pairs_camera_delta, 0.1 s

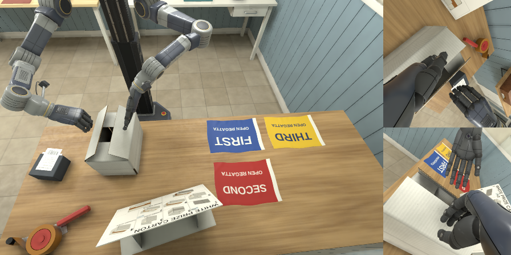R -457 -13 796, 11 53 84, 99 -10 -7, 12, tips 15 32 125, 21 59 125, 4 60 125, -13 60 121, -28 62 109. L -324 -74 739, -96 25 -10, -15 -81 -56, 31, tips 56 -104 74, 27 -143 97, 4 -155 100, -18 -146 95, -40 -124 84. Base. Camera 1745, 3 -54 -84

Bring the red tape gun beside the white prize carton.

R: position x=-5 y=-2 z=-3 rotation rx=-0.1 ry=-0.3 rz=+0.1 grip=-1 thumb thumb_x=+0 thumb_y=+1 thumb_z=+0 index index_x=+0 index_y=+0 index_z=+0 middle middle_x=+0 middle_y=+0 middle_z=+0 ring ring_x=+0 ring_y=+0 ring_z=+0 little little_x=+0 little_y=+0 little_z=+0 | L: position x=+3 y=-2 z=-1 rotation rx=+0.0 ry=+0.0 rz=+0.2 grip=-1 thumb thumb_x=+0 thumb_y=+0 thumb_z=+0 index index_x=+0 index_y=+0 index_z=+0 middle middle_x=+0 middle_y=-1 middle_z=-1 ring ring_x=+0 ring_y=+1 ring_z=+1 little little_x=+0 little_y=+0 little_z=+0 | base forward=+0 left=+0 turn_left=+0.0
